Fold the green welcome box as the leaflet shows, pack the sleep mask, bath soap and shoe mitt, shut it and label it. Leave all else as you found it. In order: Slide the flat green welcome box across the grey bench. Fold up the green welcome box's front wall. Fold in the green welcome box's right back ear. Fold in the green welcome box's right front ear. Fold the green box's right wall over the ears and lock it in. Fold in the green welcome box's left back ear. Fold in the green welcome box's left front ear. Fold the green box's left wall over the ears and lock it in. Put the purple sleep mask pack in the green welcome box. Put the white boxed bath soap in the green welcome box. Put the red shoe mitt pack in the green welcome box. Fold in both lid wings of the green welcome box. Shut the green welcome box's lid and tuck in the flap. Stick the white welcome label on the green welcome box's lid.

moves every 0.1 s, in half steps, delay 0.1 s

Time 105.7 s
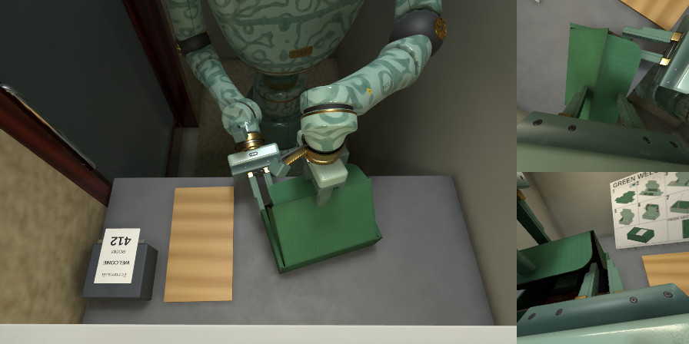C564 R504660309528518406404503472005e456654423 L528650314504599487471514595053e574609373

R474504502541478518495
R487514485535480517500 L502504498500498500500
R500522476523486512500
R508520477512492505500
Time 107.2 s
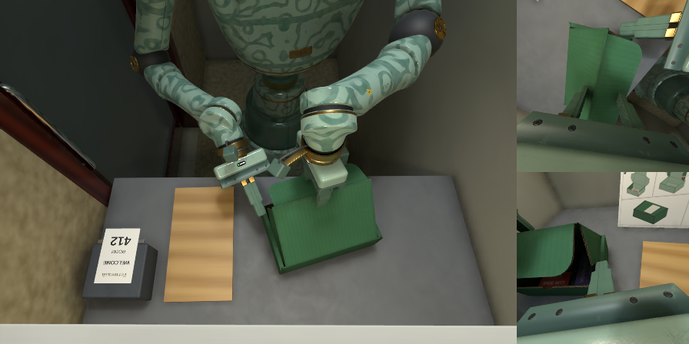C564 R501664305538547420410500457000e432649402 L528650314504599487471513595053e574608373

R502512496502498500500
R502518496500496500500
R500522496
R500518498500498500500
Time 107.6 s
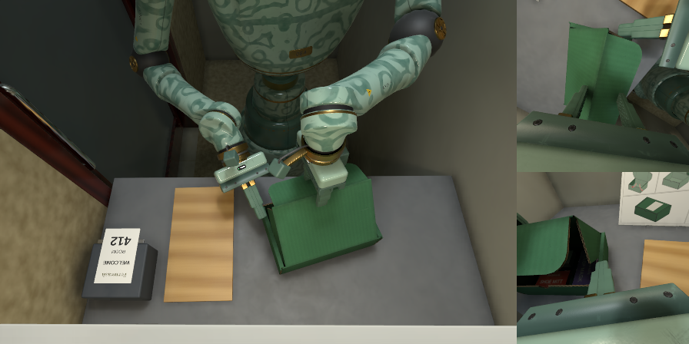C564 R501667304540547421411500455000e431649402 L528650314504599487471513595053e574608373

R500516500 L502506498498500500505
R500516500502500502500 L503508494
L503512490498500500504
R500514500 L505518486
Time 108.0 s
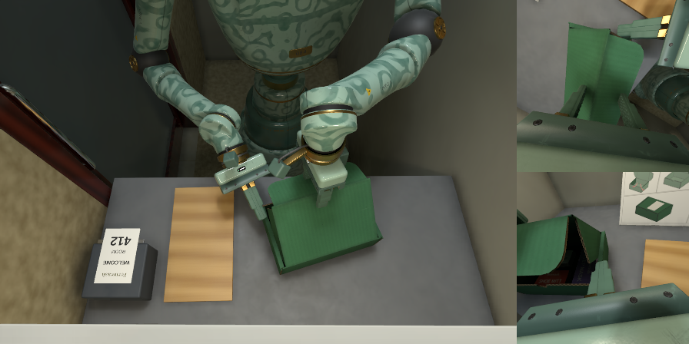C564 R501668304540545421411500455000e431649402 L528651313504599487471514595061e573609373

L505526484496500498497
L505530486492498497500
L505530488490498497496
L503530488488500497500
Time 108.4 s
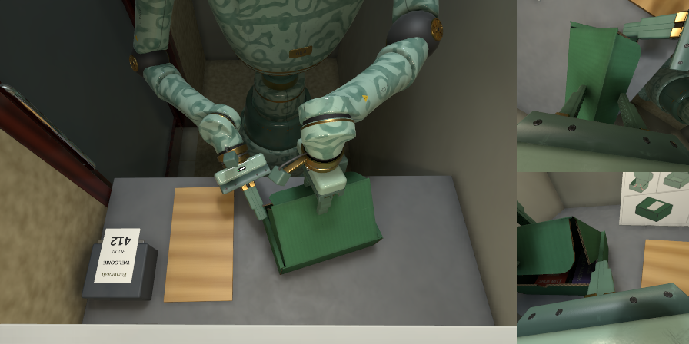C564 R501668304540545420411500455000e431649402 L528655311505599484471517594056e573610373

L503532488486500497496
L503528492486500497500
L502520496490498497500
L502514496494498497500
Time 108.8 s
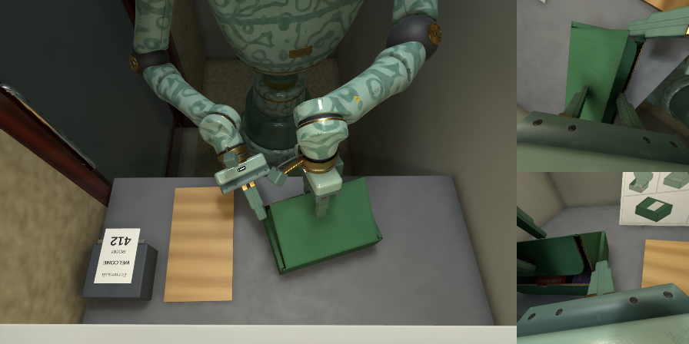C564 R501668304540545420411500455000e431649402 L528660311507597475472526592053e574613375

hold
L503506494498500500500
hold
hold
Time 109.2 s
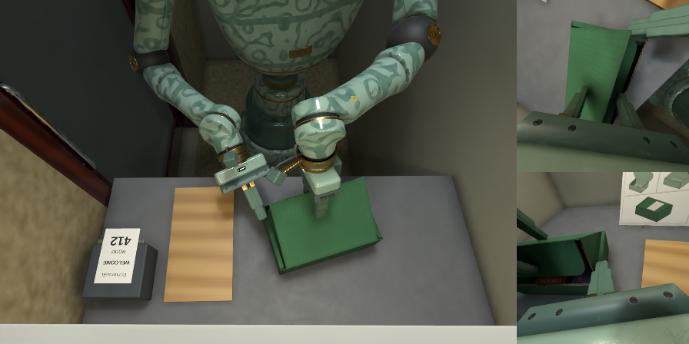C564 R501668304540545420411500455000e431649402 L528661310508596474472527592052e575614375

L505506492496500500497
L505510490492500497506
L505516494486500495500
L502522500484500495510
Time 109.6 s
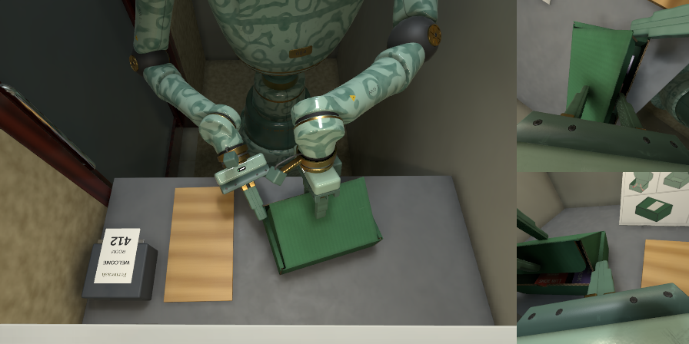C564 R501668304540545420411500455000e431649402 L528661310509595470473531591049e575614376

L502524504484500497500
L499522508490500497504
L496520518504500500500
R500510502 L494520524520500506506
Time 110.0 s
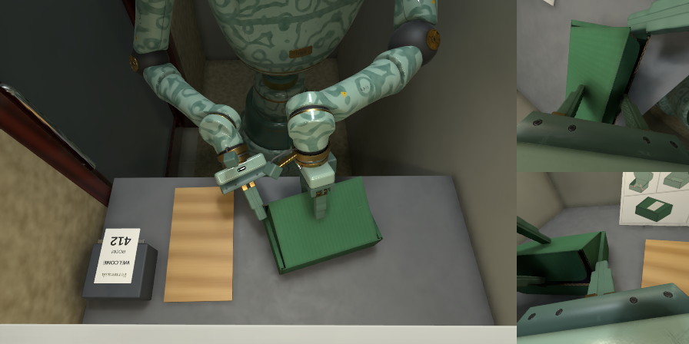C564 R501668304540545420411500455000e431649402 L528665312512592463474539588065e577618378

R495496506 L494522522535500511500
R489478515501500508510e484494501 L494526520543500512500
R467466533494504526508e478492520 L495528514531500509500
R445464551486506545500 L497526508516498505500
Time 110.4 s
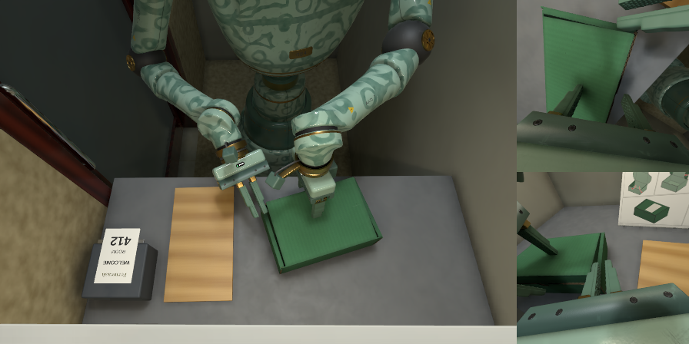C564 R499665307538547420411495455010e430648402 L527670316505599487472514595070e574617377

R434472558481508554506 L499520506508498503500
R431482556479508558511 L500514502
R427488548479508558500 L500508500
R422492539478508560506
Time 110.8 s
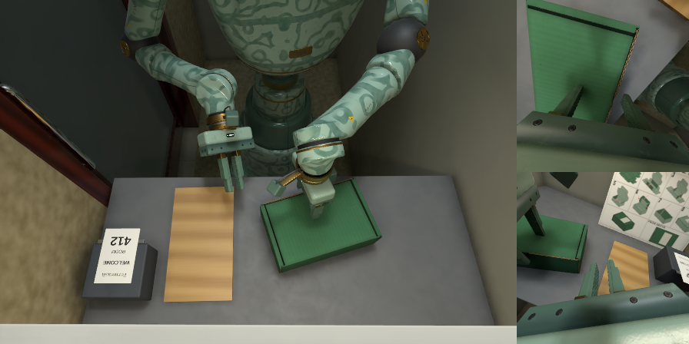C564 R485660319514545412419454463017e424646414 L527673317503600491471509595070e571616377

R411498526480508560500e459472534 L500496500
R403504509481508558504e452466520 L500482500500500500492
R396512490479508556500e453466506 L505460490498498504500
R392518478479508554500e458468494 L510446479493494509475
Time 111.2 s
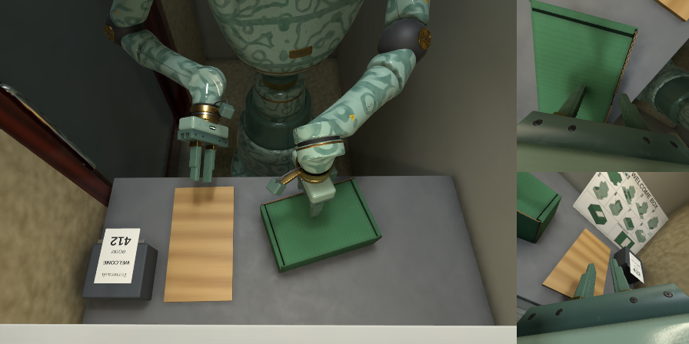C564 R465660323491532406446419477027e415640421 L527670316503600491471509595062e571616377

R395520464481508550500e465474483 L520452454484486519500
R396524456484506547505 L533462431478480526474
R400524455486506543500 L537468423475478528500
R406524457486506541500 L533470427475478528490
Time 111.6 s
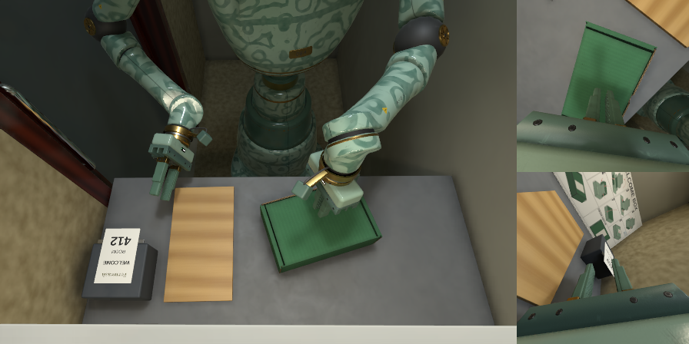C564 R441665314478512403480402492032e407634418 L532660305490597478458516589010e579614375

R425518467489504531500 L525476444480482522500
R450512479494504520500 L517484463487488513500
R477506490497502510500 L510492481493494507500
R494502497
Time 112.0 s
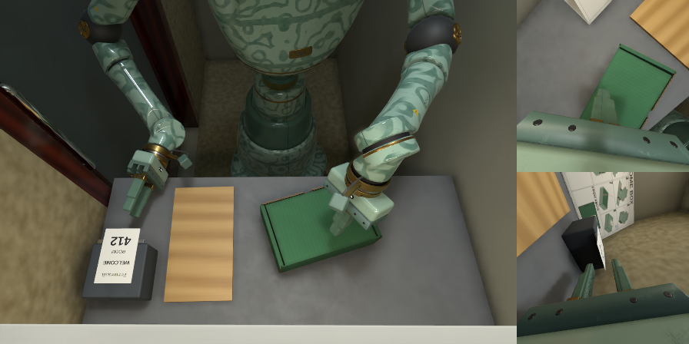C564 R427668307474500403500400500032e406633413 L537656294480591464445520581000e584614375

L500500500498500500500
L500500502
hold
R500500500
